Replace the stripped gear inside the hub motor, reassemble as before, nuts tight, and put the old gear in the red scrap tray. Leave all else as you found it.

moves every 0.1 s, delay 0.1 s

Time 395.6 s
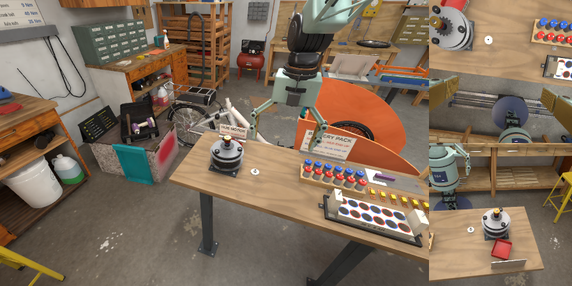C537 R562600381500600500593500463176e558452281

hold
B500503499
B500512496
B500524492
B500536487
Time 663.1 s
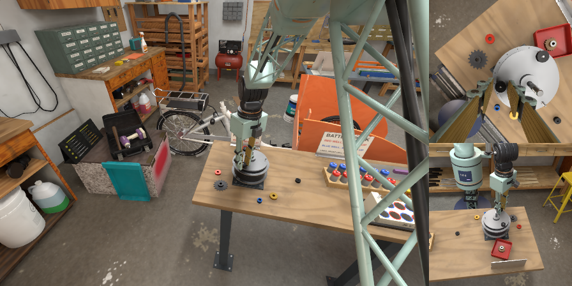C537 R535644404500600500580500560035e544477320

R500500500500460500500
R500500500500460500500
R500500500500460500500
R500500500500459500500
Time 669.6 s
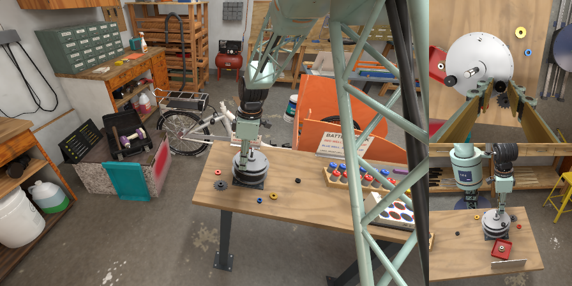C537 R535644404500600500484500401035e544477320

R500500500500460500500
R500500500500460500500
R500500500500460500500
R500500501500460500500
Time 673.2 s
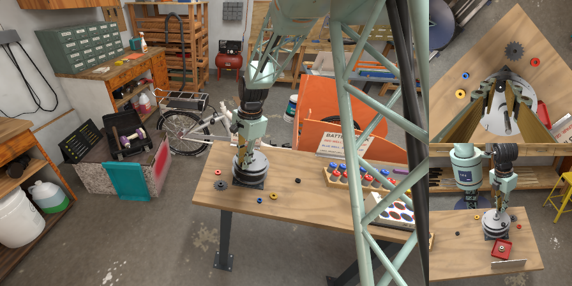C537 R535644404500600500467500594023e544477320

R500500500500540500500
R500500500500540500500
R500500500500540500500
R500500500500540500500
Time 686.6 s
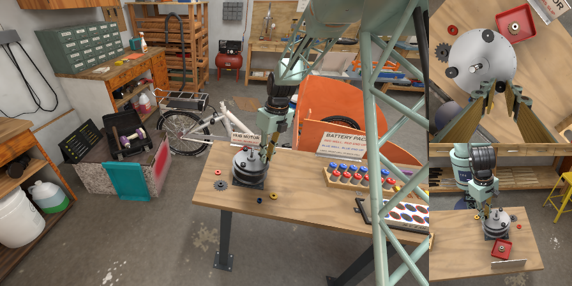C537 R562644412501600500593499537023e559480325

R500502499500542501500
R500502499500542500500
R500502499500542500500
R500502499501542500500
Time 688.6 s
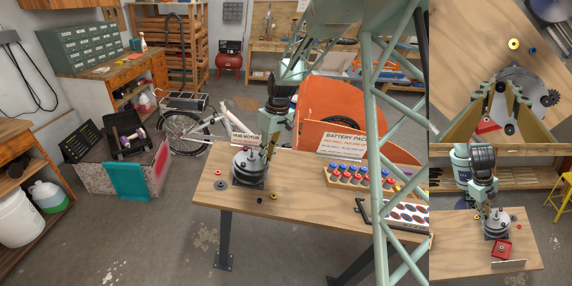C537 R563644412500600500410500457023e559480325

hold
hold
R500501500500500500512
hold
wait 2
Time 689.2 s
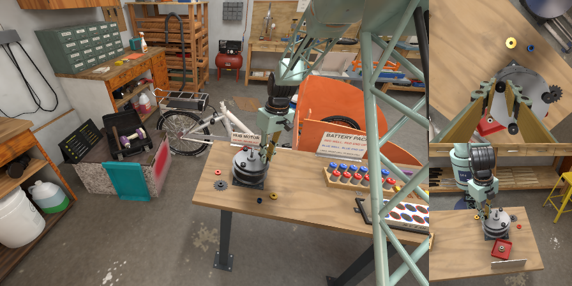C537 R563644412500600500408500460024e559480325

hold
hold
R500500500500491500500
R500500500500475500500
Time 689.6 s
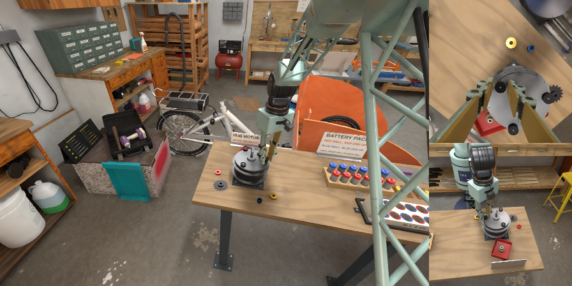C537 R563644412500600500409500459035e559480325

R500500500500463500500
R500500500500460500500
R500500500500460500500
R500500501500459500500
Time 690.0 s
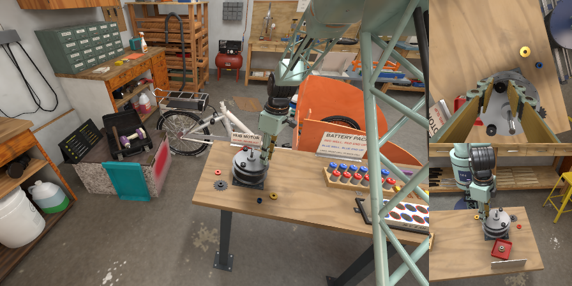C537 R563644412500600500443500418035e559480325

R500500501500459500500
R500500500500460500500
R500500499500460500500
R500500500500460500500
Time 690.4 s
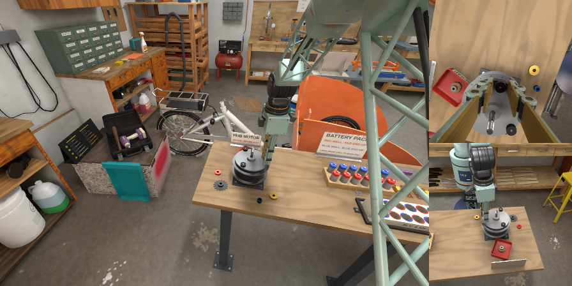C537 R563644412500600500500500400035e559480325

R500500500500460500500
R500500500500460500500
R500499500500459500500
R500499501500459500500
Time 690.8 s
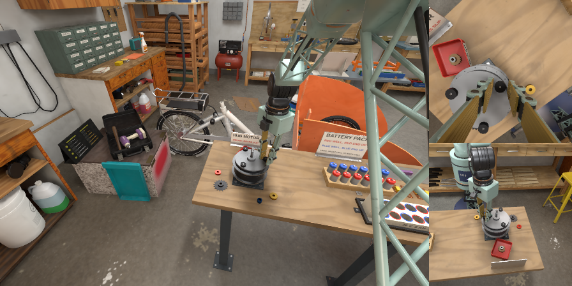C537 R563644412500600500558500418035e559480325

R500500500500460500500
R500500500500460500500
R500500500500460500500
R500500500500460500500
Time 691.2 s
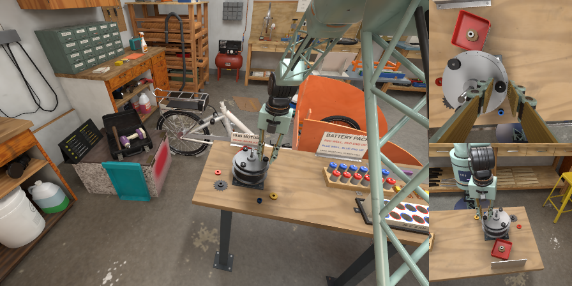C537 R563644412500600500594500466035e560480325

R500500500500460499500
R500500500500459499500
R499500500500459500500
R500500500500460500500
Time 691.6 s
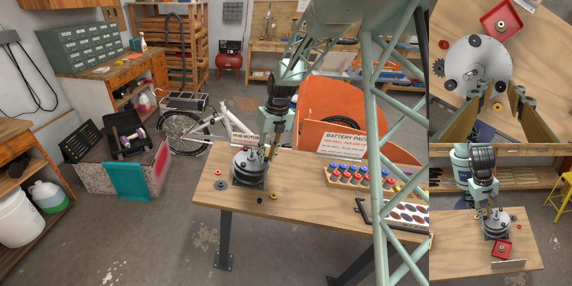C537 R563644412500600500594500534035e559480325

R500500500500460500500
R500500500500460500500
R500500500500460500500
R500500500500460500500
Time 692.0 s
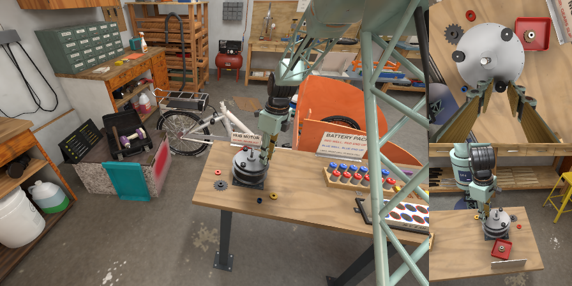C537 R563644412500600500564500577035e559480325

R500499500500460500500
R500500500500460500500
R500500500500459500500
R500500500500459500500
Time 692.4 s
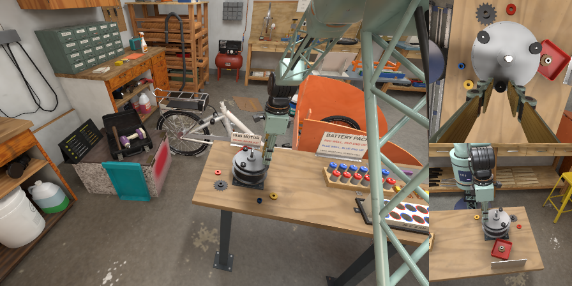C537 R563644412500600500508500600035e559480325

R500500500500460500500
R500500500500472500500
R500500500500488500500
hold
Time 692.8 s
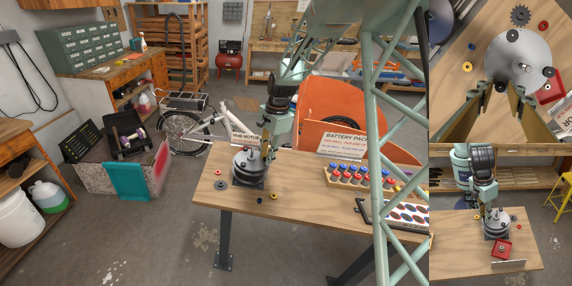C537 R563644412500600500460500592035e559480325

R500500500500501500465
hold
hold
hold
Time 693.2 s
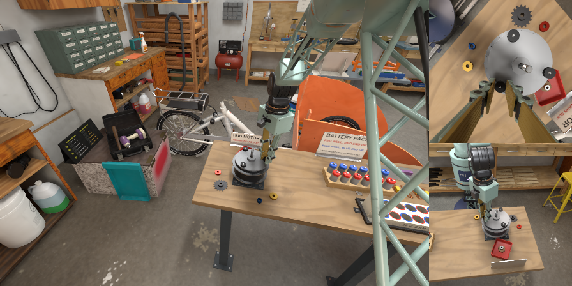C537 R563644412500600500460500592023e559480325

hold
hold
hold
R500500500500512500500
R500500500500529500500
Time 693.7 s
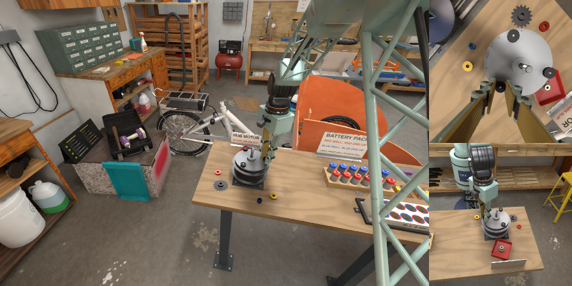C537 R563644412500600500461500592023e559480325

R500500500500538500500
R500500500500540500500
R500500500500540500500
R500500500500541500500
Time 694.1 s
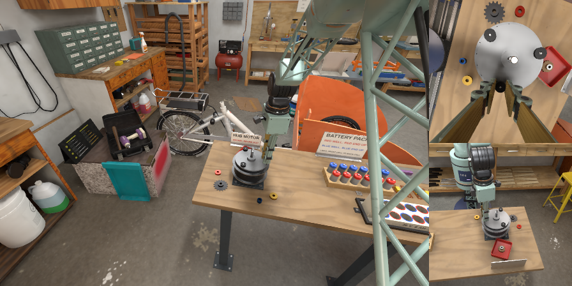C537 R563644412500600500510500599023e559480325

R500500500500541500500
R500500500500540500500
R500500500500540500500
R500500500500540500500
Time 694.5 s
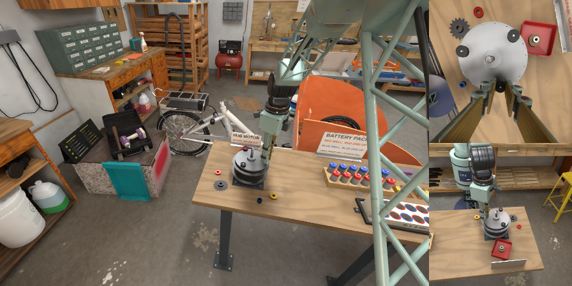C537 R563644412500600500565500576023e559480325

R500500500500541500500
R500500500500541500500
R500500500500540500500
R500500500500540500500
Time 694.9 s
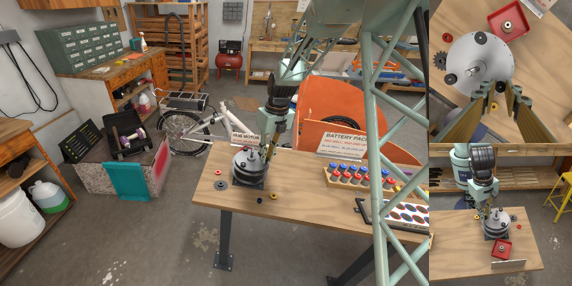C537 R563644412500600500597500524023e559480325

R500500500500540500500
R500500500500541500500
R500500500500541500500
R500500500500540500500
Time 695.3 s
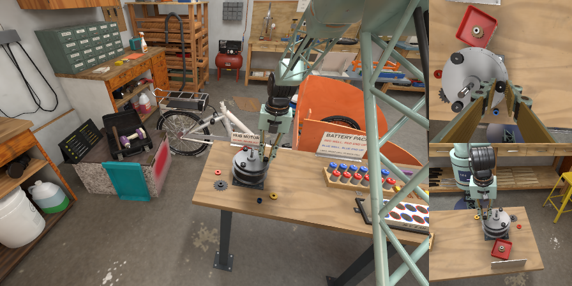C537 R563644412500600500593500464023e559480325

R500500500500540500500
R500500500500540500500
R500500500500541500500
R500500500500541500500
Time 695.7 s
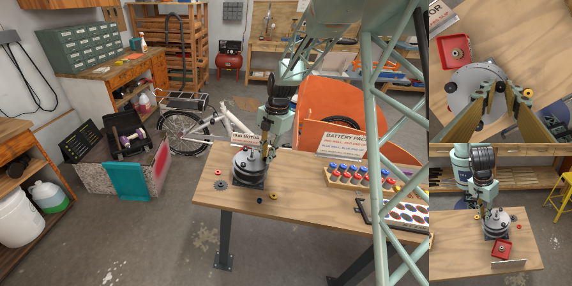C537 R563644412500600500556500417023e559480325

R500500500500540500500
R500500500500540500500
R500500500500540500500
R500500500500540500500
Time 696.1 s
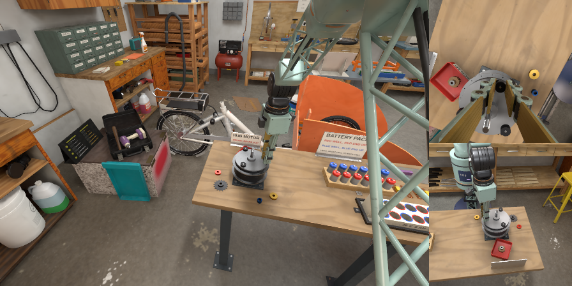C537 R563644412500600500498500400023e559480325

R500500500500540500500
R500500500500541500500
R500500500500541500500
R500500500500540500500
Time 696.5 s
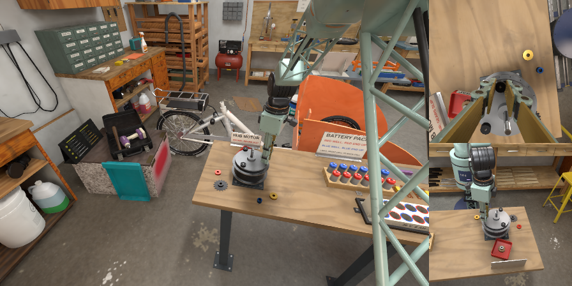C537 R563644412500600500441500420023e559480325

R500500500500538500500
R500500500500525500500
hold
R500500500500501500500
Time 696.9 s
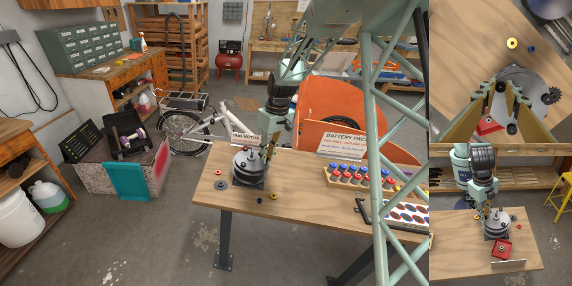C537 R563644412500600500409500459023e559480325

hold
R500500500500500500512
hold
hold
hold
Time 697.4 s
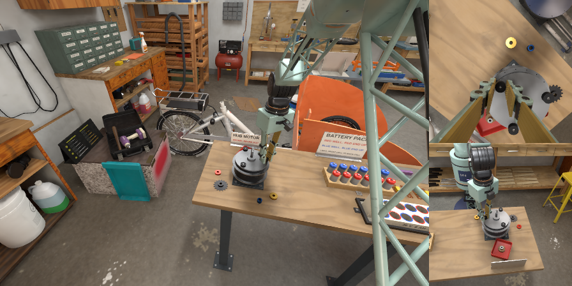C537 R563644412500600500408500460030e559480325

R500500500500498500500
R500500500500485500500
R500500500500469500500
R500500500500461500500
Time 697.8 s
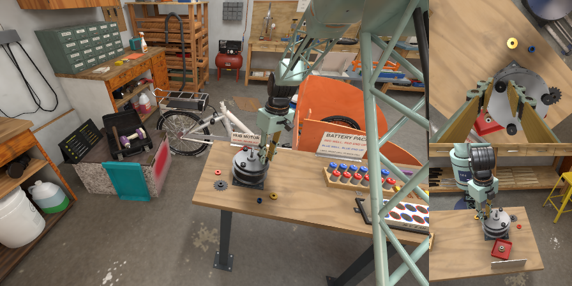C537 R563644412500600500412500452035e559480325

R500500500500459500500
R500500500500459500500
R500500500500460500500
R500500500500460500500
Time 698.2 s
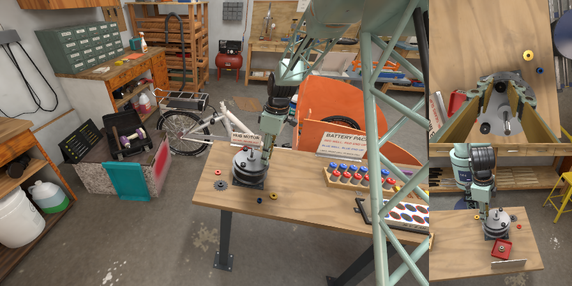C537 R563644412500600500455500411035e559480325

R500500500500460500500
R500500500500460500500
R500500500500460500500
R500500500500459500500
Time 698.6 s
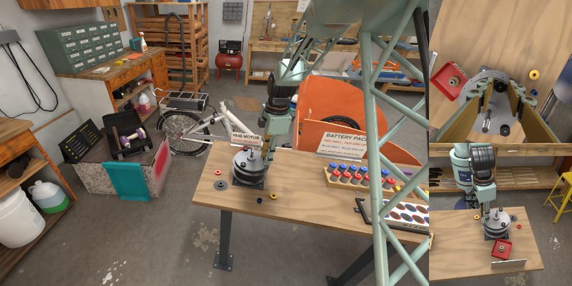C537 R563644412500600500514500401035e559480325

R500500500500459500500
R500500500500460500500
R500500500500460500500
R500500500500460500500
